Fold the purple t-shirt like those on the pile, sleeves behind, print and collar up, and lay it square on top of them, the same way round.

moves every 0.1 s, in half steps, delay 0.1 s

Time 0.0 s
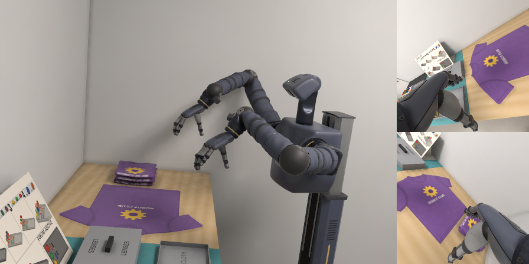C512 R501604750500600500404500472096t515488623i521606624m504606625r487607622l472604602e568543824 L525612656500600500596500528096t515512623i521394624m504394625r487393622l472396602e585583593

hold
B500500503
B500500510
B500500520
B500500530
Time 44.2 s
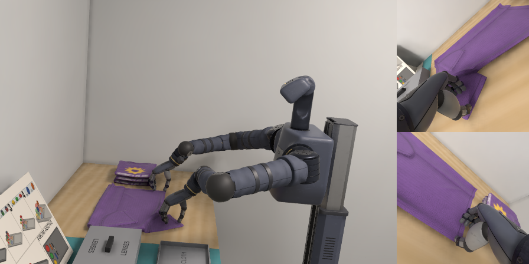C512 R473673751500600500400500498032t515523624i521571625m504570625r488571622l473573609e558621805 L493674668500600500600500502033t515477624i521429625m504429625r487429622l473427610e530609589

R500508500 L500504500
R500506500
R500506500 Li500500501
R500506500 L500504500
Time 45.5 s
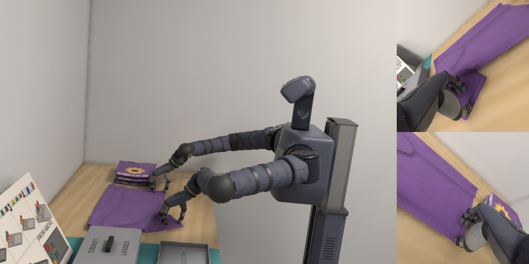C512 R472675750499600500400499498032t515523624i521570626m504570625r488571622l473573609e558622804 L493675668500600500600500502033t515478624i521429626m505429625r487429622l473427610e530610589

hold
R497508500t500505500i500493499m500496500r500494500 Lm499505500r500506500
Rt500504500i500493499m500496500r500494500l500496500 Lt500496500i500507500m499505500r500506500l500505500
R499506501t500504500m500496500r500494500l500496500 Lt500496500m500505500r500506500l500506500
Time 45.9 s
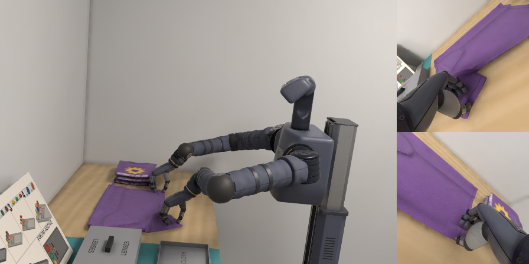C512 R472675750499600500400499498023t515527624i521565625m504566625r488565622l473568609e558622804 L493675668499600500600501502024t515474624i521435626m504434625r487435622l472431610e530610589

R499506501t500504500i500495500m500496500r500494500l500496500 L501504499t500496500i500507500m500505500r500506500
R497508500t500504500i500496500m500496500r500494500l500496500 Lt500495500i500507499m500505500r500506499l500506499
R497508500t500505500i500496500m500496500r500494500l500496500 L500506500t500496500i500507499m500505500r500506500l500506500
R497508500t500505500i500495500m500496500r500494500l500496500 Lt500495500i500507500m500505500r500506500l500506500
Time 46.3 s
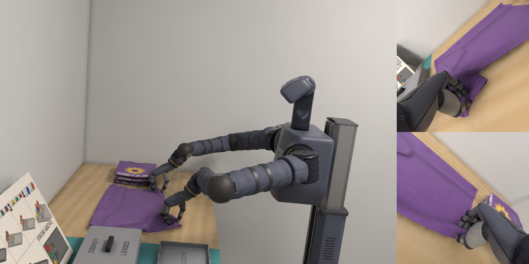C512 R471675750500600500400500498013t515531624i521559625m504560625r488556622l473563609e557622804 L493675668500600500600500502011t515468624i521443625m504441625r487444622l472439609e530610589

R497506500t500505500i500495500m500496500r500494499l500496500 Lt500495500m500505500r500505500l500505500
Rt500505500i500495500m500496501r500494499l500496500 Lt500495500i499506500m500505500r500506500l500506500
R499508501t500506500i500494500m500496501r500494500l500496500 Lt500495500i499507498m500505500r500506500l500506500
Rt500506499i500494499m500496500l500496500 Lt500494500m500505500l500506500
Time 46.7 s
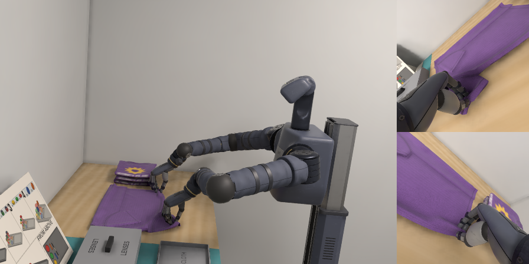C512 R471675750500600500400500498006t515535625i521555626m504556625r488550621l472558609e557622804 L493674668500600500600500502002t515464625i521448626m504446625r487449622l472445610e530610589

Rt500507500i500493499m500494500l500496500 Lt500493500m500505500l501505500
Rt501507500m500494500l500495500 Lt500497499i500502499m500501499
Rt501502499i500495498l500495500 Lt502484495i499510497m500504498
Rt501506498i500496499m500498499l500495500 Lt503472488i498517493m501508496
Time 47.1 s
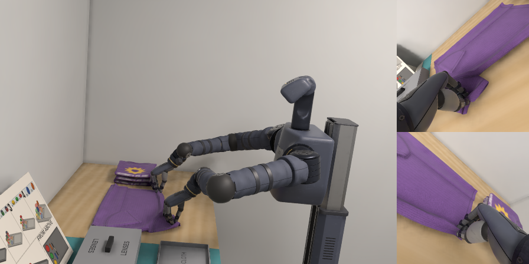C512 R471674750499600500400499498000t514537626i521552626m504552626r488547622l472553609e557622804 L493674668500600500600500502000t515463625i521448626m504449626r487453622l473451610e530610589

Rt502519493i499490496m500495497 Lt505464482i498521490m501510495
Rt503531488i498484494m501493496
Rt505538482i497480491m501490495 Li494519491m501510495
Li496521490
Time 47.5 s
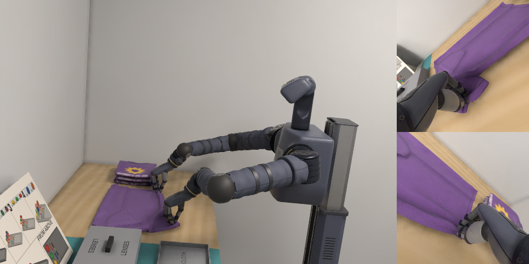C512 R471674751500600500400500498000t515538625i522552626m504551626r488547622l472549609e557622804 L493675668500600500600500502000t513460624i522449626m503451625r487453622l473451610e530610589

hold
L500504500
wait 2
R500508500 L500502500
L500500500
R500504500 L500492500
R500502500 L499484499
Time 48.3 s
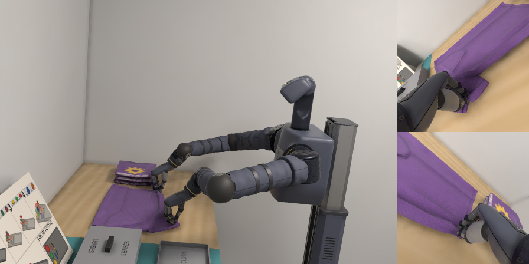C512 R471674750500600500400500498000t515539625i522551626m505551626r488547622l472549609e557622804 L493674668500600500600500502000t514460625i523450626m504451625r487453622l473451610e530610589

R500498500 L496474498
R500494500499500499500 L493468498
R500492503 L490464498
R500490503 L489460497497500500500
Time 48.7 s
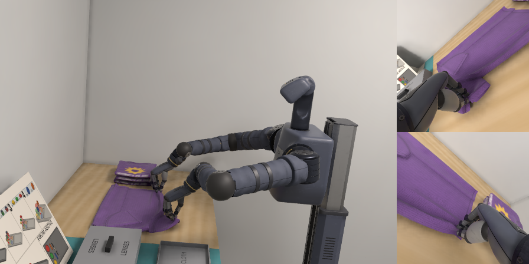C512 R471674750501600500400501498000t515539625i522551626m505551626r488547622l472549609e557622804 L492669667500600500600500502000t514460625i523450626m504451625r487453622l473451610e530608588

R499488501 L486460497
R496488501 L482462498e497474500
R494490500 L476462498e499474496
R492492500 L472464499e497478503
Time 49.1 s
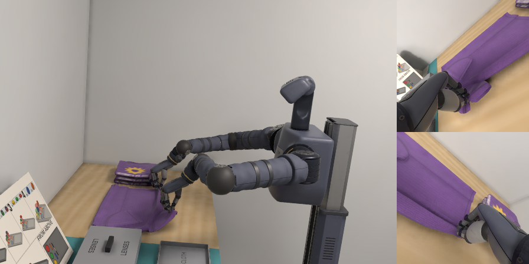C512 R470671751501600500400501498000t515539625i522551626m505551626r488547622l472549609e557621804 L488660667500600499600500502000t514460625i523450626m504451625r487453622l473451610e529603588

R490492501 L468468498e499482499
R489494500 L465470498e497482503
R490494498 L465474498
R490492498 L463476499
